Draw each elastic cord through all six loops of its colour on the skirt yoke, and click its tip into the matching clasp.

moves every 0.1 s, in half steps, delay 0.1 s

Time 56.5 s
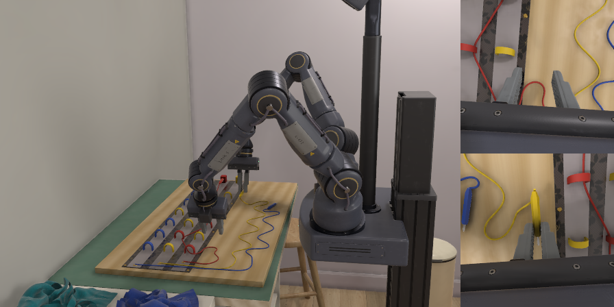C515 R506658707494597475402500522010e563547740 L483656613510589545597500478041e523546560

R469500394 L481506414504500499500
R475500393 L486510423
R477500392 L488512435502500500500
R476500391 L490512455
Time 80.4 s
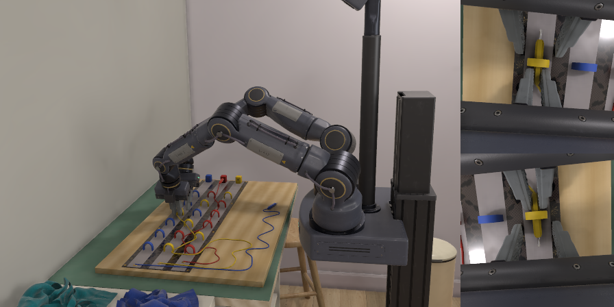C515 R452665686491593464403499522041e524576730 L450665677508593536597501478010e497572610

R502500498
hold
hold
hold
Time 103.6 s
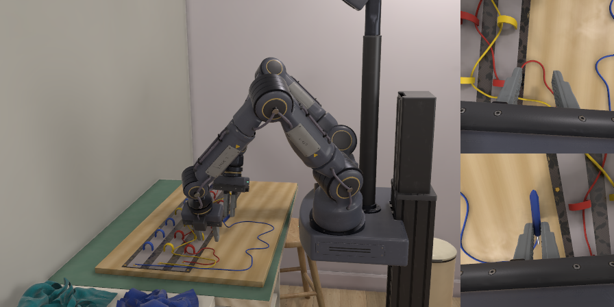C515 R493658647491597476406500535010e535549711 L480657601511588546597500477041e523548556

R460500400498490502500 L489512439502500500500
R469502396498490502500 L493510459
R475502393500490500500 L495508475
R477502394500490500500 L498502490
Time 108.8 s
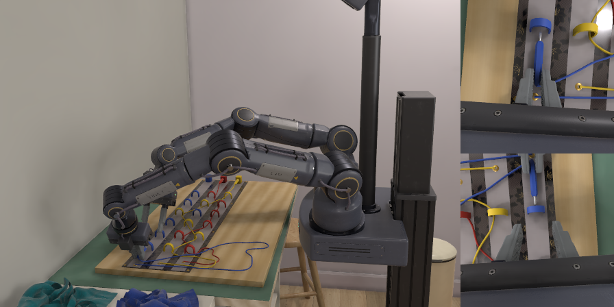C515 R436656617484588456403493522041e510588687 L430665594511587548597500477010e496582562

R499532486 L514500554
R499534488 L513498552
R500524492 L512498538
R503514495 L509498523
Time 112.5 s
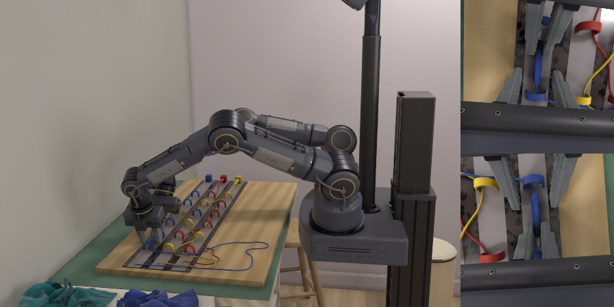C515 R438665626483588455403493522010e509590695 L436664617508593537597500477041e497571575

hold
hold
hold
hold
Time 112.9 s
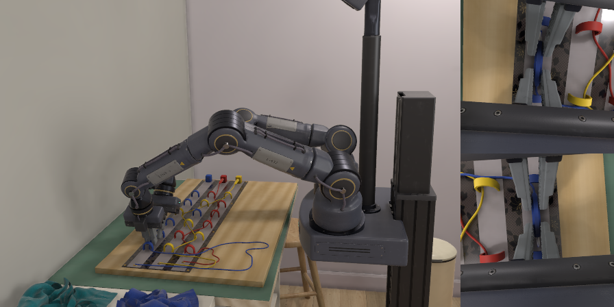C515 R438665625483588455403493522010e509590695 L436665617508593537597500477010e497572575

hold
R502498502500500500531
hold
hold
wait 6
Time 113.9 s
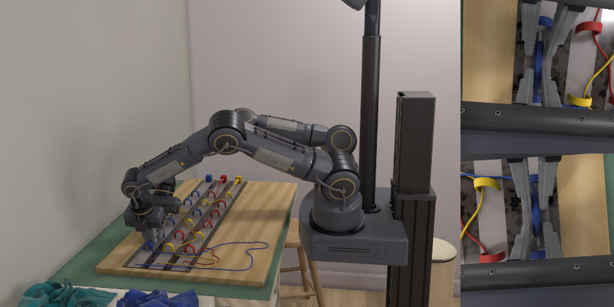C515 R438665626484588455403493522024e509590695 L436665617508593537597500477010e497572575

L502498502
R506496519503500497500 L506498519
R515494550510500490500 L515498550
R516494566514500487500 L519498568
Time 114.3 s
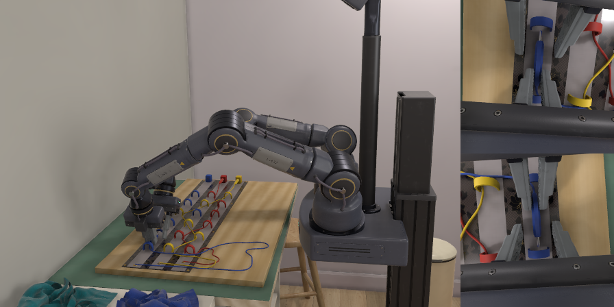C515 R438665626484588455403493522041e509590695 L436665618508593537597500477010e497571576

R515498558512500489500 L515498558
R512502536509500492500 L510500535
R508502517 L505500515
hold
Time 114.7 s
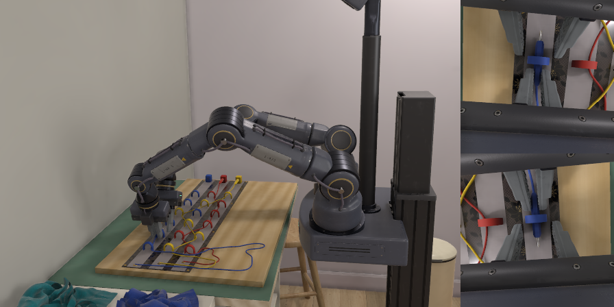C515 R440665638491592463402500522041e510587698 L439665630508593536597500477010e496570581

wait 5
R502498500
hold
hold
hold
R504498501500500500460
R504500501
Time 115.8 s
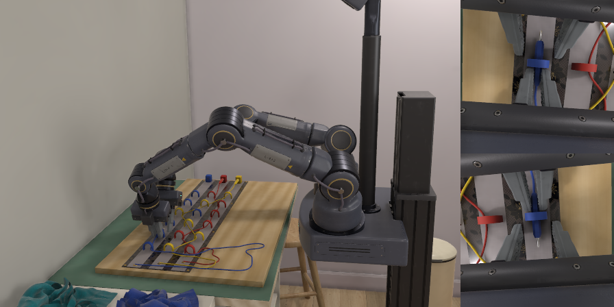C515 R440665638492593463402500522041e510588698 L439665630508593537597500477010e496570581

hold
hold
hold
hold
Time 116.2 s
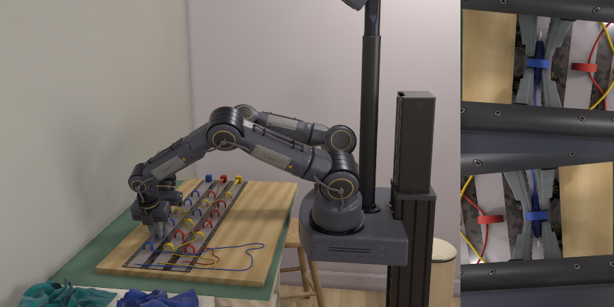C515 R441665638492593463402500522011e510588698 L439665630509593537597500477010e496570581

R502498500
hold
hold
L502498502500500500531
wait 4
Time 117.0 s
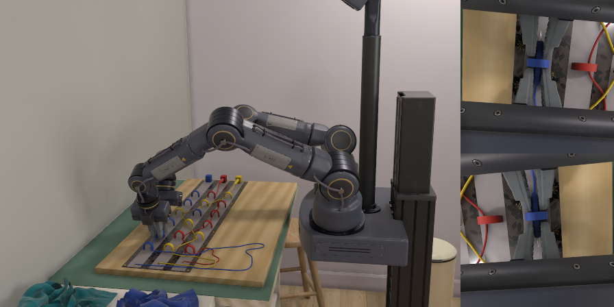C515 R441665638492593463402500522010e510588698 L439665630509593537597500477018e496570581

hold
hold
hold
R506498517 L506496517
R512498547 L514492544e500494531
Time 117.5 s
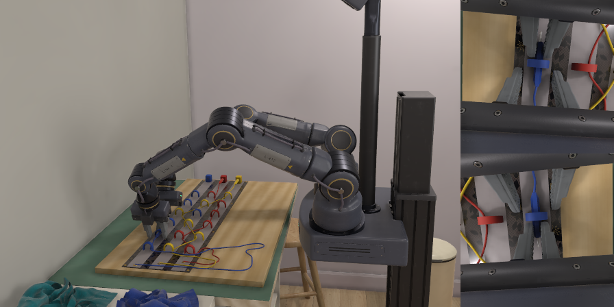C515 R441665638492593463402500522010e510588698 L439665630509593537597500477041e496570581

R515496560 L517492558
R515498552 L513496550
R511498530 L509500531
R505498513 L505500513
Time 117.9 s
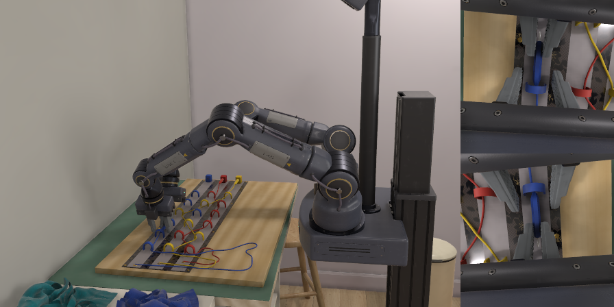C515 R442665647492593463402500522010e512585706 L441664638509593536597500477041e496569587

hold
hold
hold
hold
L502498500500500502460
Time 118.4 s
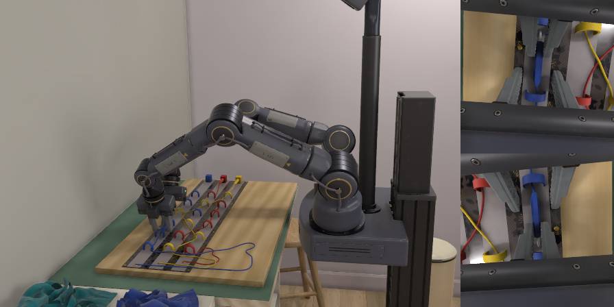C515 R443665649492593463402500522010e513584708 L442664641509593537597500477041e496569588

L502500502
L502502502500500500500
hold
hold
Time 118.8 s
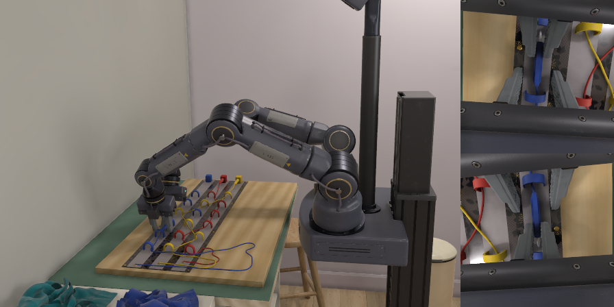C515 R443665649492593463402500522010e513584708 L442665641508593537597500477033e496569588

L502498500
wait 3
R502498502500500500531
hold
hold
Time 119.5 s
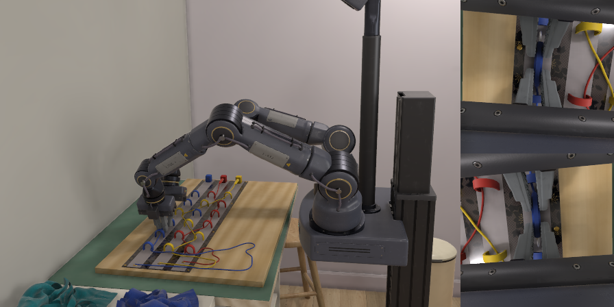C515 R443665649492593463402500522010e513584708 L442665641508593537597500477010e496569588

hold
hold
hold
hold
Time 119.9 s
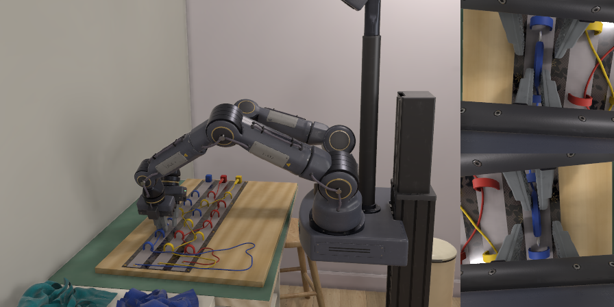C515 R443665649492593463402500522041e513584708 L441665641508593537597500477010e496569588

hold
R508496517 L506498519
R515494550 L513498550
R517494568e518494553 L518498566
R515498560 L517500558
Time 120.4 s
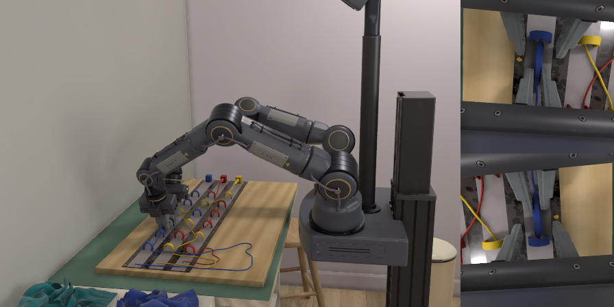C515 R445664656492593464403500522041e514583711 L443665648509593537597500477010e496569591

R509502533 L510498535
R505502513
hold
hold
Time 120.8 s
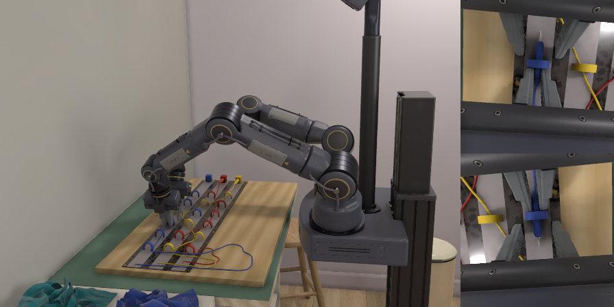C515 R446665662492593463402500522041e516583718 L444665654508593537597500477010e496570595

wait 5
R502500498500500502460
hold
R502500498
hold
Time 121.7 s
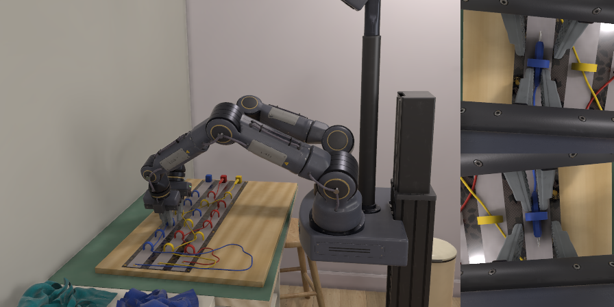C515 R446665662491593463402499522031e516582718 L444665654508593537597500477010e496570595

hold
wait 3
L502500500500500500531
hold
hold
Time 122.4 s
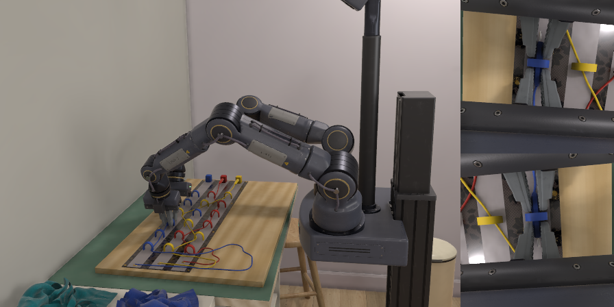C515 R446665662491593463402499522010e516582718 L444665654508593537597500477010e496570595

L502498500
hold
hold
R506498517 L505496515
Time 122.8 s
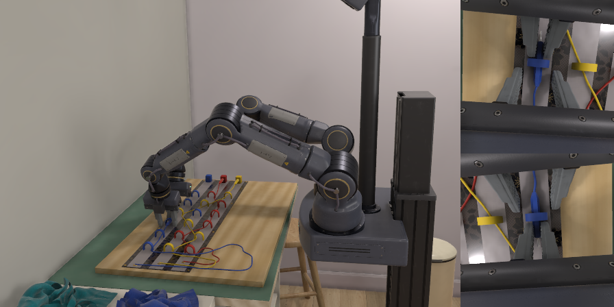C515 R446665662491593463402499522010e516582718 L444665654508593537597500477041e496570595

R512498545 L514494544
R515498560 L517496558
R513498552 L515500552
R511500530 L509502531
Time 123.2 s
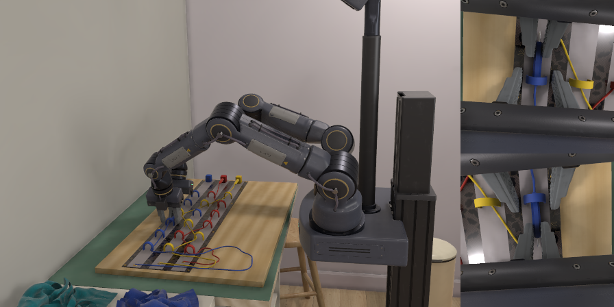C515 R447665667491593464403499522010e519581723 L446664659509593537597500477041e496570600

hold
R502498502
R502498500
L502498500
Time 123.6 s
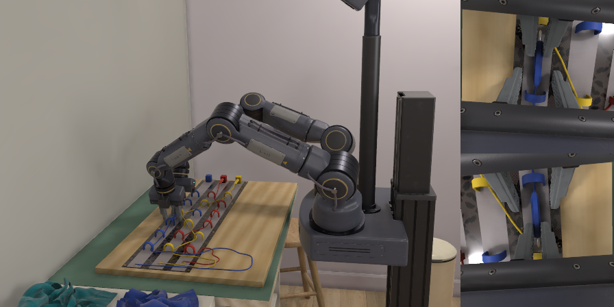C515 R449665673491593463402499522010e520581725 L447665665509593536597500477041e496571602

L502498500500500502460
R507494496 L508494498
R517490494 L518488496500500500500
R533486493 L533486493
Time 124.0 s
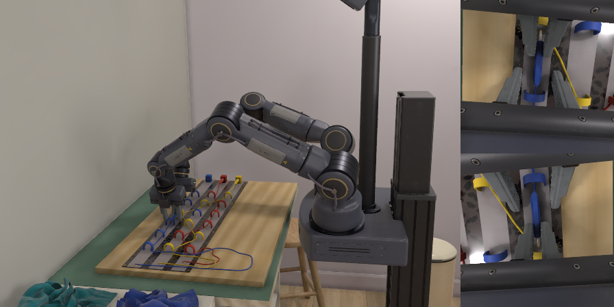C515 R449665673491593463402499522010e520581725 L448664665508593537597501477037e497570602

R545484490 L545484490
R555490488 L555490488
R558498485 L558498485
R549506489 L549508489
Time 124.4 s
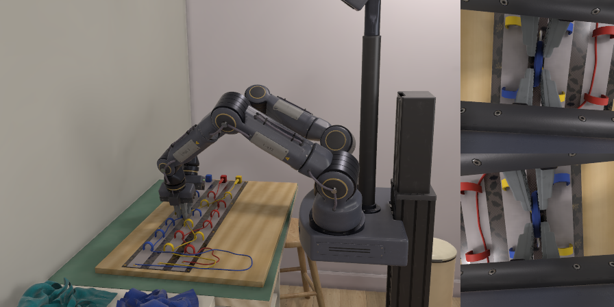C515 R457662671491593464403499522010e524574728 L456662663508593537597501477010e500563599

R533510493 L533512493
R516510497 L516510497
L507504496
R503498497
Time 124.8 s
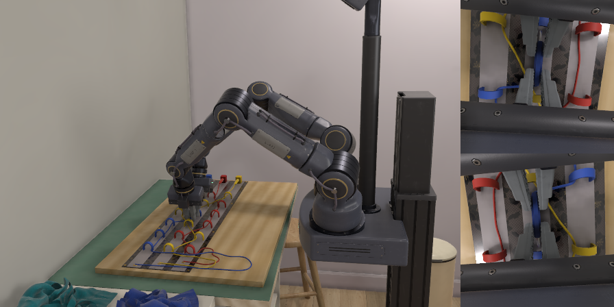C515 R465665670491593463403499522010e527572729 L463664661508593537597500478010e502560597

hold
hold
R500498500500500500531
hold
hold
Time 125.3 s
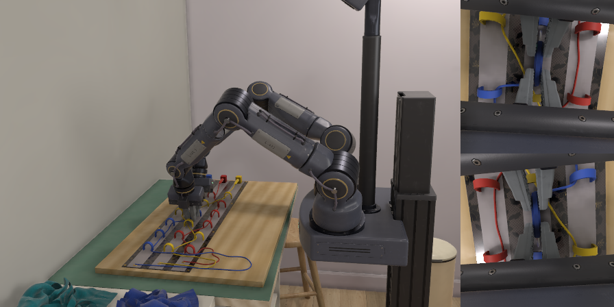C515 R465665669491593463403500522010e527571729 L463664661508593537597500478010e502560597

R502498500
hold
hold
R504498509 L502498510
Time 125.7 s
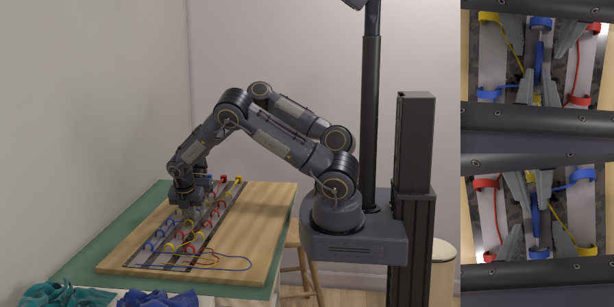C515 R465665669491593463403500522041e527571729 L463665661508593537597500477010e502560597

R511496541 L508500539
R516496564 L516502564
R517500562 L517500562
R513504542 L511498543
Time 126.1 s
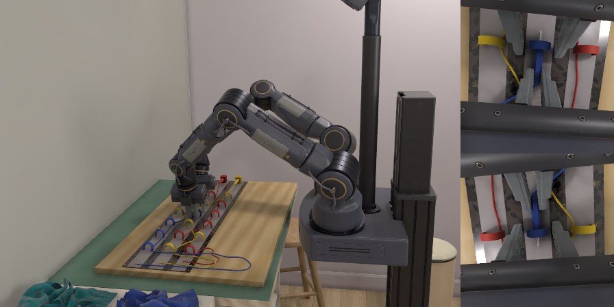C515 R466664678491593463403499522041e530571733 L465665670508593536597500477010e502561602

R506502519 L506498517
L503500503502500500500
L502498498
hold
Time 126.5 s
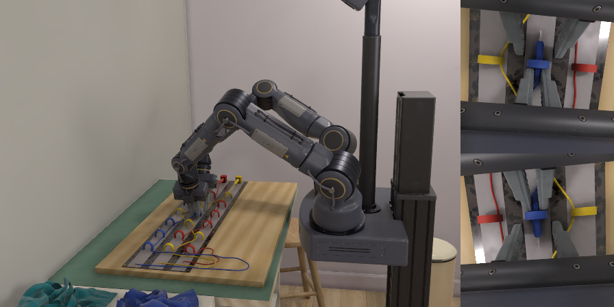C515 R467665682491593463403499522041e532571737 L466665674508593537597500477010e502562606

hold
R502500498500500500460
Re497508503
R502500498
hold
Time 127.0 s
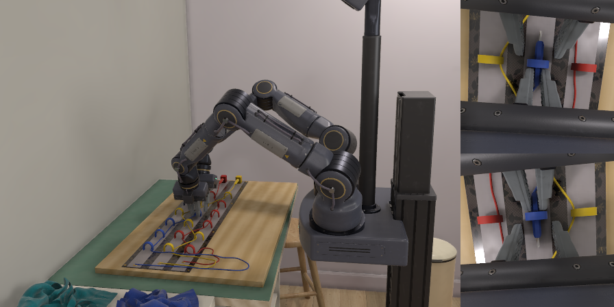C515 R467665682491593463403500522040e532571737 L466665674508593537597500477010e502562605

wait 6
R502498498
hold
hold
L502500500500500500531
R502498498
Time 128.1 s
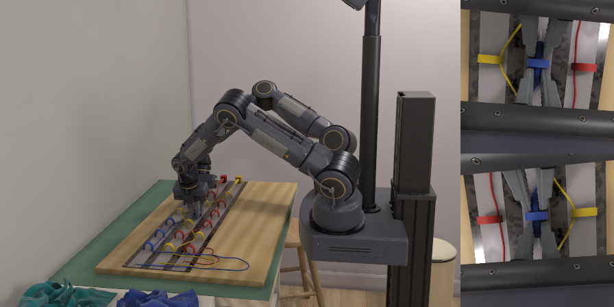C515 R467665682491593463403500522010e532572737 L466665674508593537597500477010e502562605

hold
hold
hold
hold
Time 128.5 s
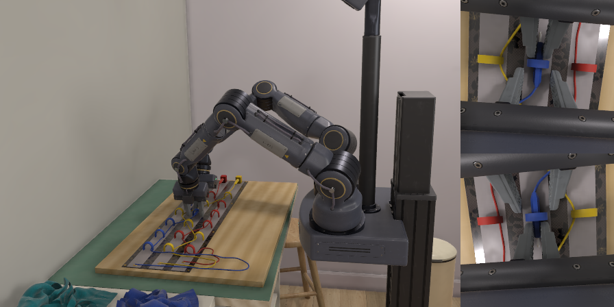C515 R467665682491593463403500522010e532572737 L466665674508593537597500477041e502562605

R505498515 L505496515
R511500543 L511494543
R514500556 L517494558
R513500550 L515500550
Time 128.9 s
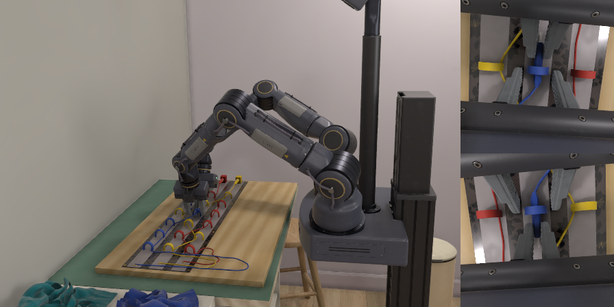C515 R468665685491593463402500522010e534571739 L467664678508593537597500477041e502563608

R509498531 L508502529
L502502510
hold
hold
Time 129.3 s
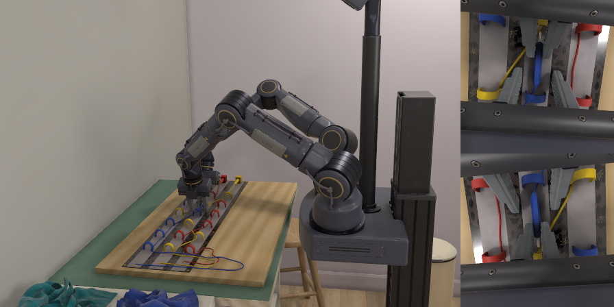C515 R470665693491593463403500522010e537571743 L468665685508593537597500477041e503564613

hold
R494494501 L494492501500500502460
R484488503 L484488503
R469484507 L469484507500500500500
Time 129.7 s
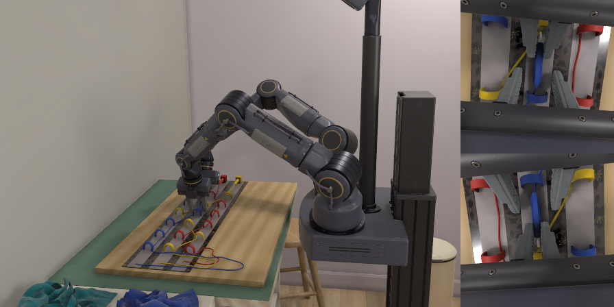C515 R469665693491593463403500522010e537572743 L467664686508593537597501477041e503564613

R457484509 L457486507
R447492511 L447492511
R447500511 L449500511
R459508509 L459508509
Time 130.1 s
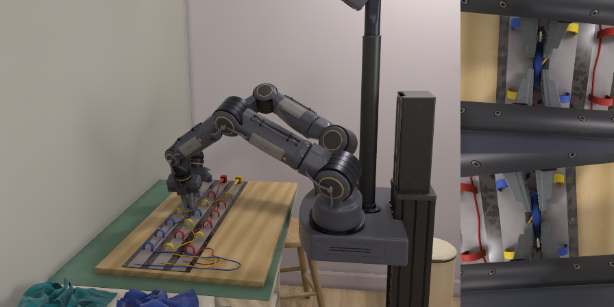C515 R459663696492593463402500522010e533575741 L458662688508593537597500477010e501569615

R475512505 L475512505
R490508502 L490508502
hold
hold
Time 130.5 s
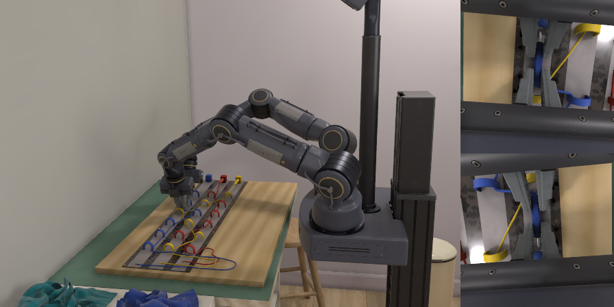C515 R454665697491593463402500522010e529579739 L453664689508593537597500477010e498575618

hold
R502498498500502500531
hold
hold
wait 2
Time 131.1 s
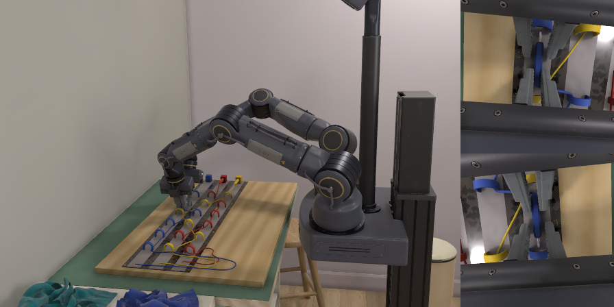C515 R454664697491593463403500523028e529579739 L453664689508593537597500477010e498575618

hold
R506496517 L505498515
R512494548 L512500547
R516496566 L517502562
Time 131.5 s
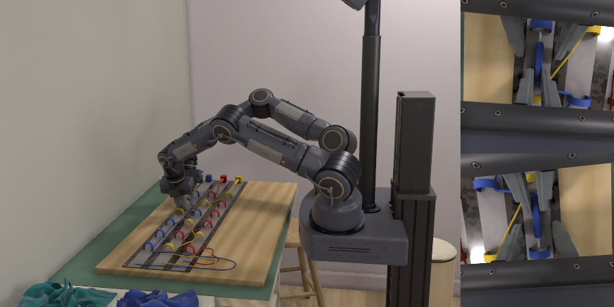C515 R455664698491593463403500523041e530579739 L453664690508593537597500477010e499575619

R516502556 L516500554
R511502534 L509498533
hold
hold
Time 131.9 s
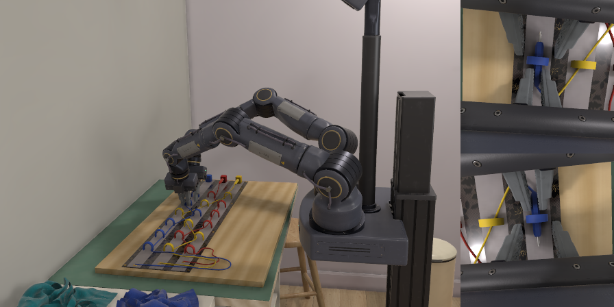C515 R457665709491593463403500523041e534579744 L456665701508593537597500477010e500579627

hold
hold
R502500498500500500460
hold
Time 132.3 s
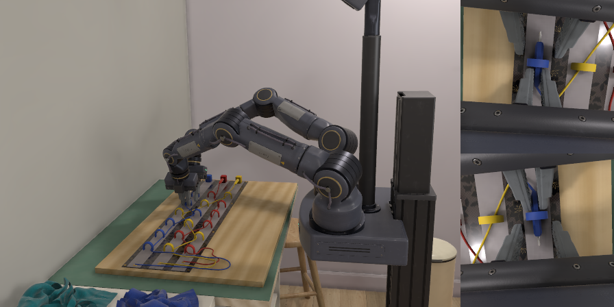C515 R457665710491593463403500523041e534579744 L456665701508593537597500477010e500579627

R502500498
hold
hold
hold
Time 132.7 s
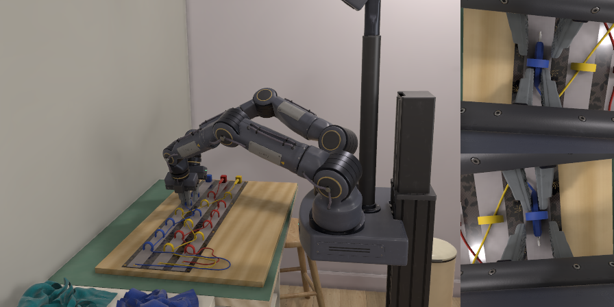C515 R457665710491593463403500523024e534580744 L456665701508593537597500477010e500579627

hold
hold
L502498498500500500531
hold
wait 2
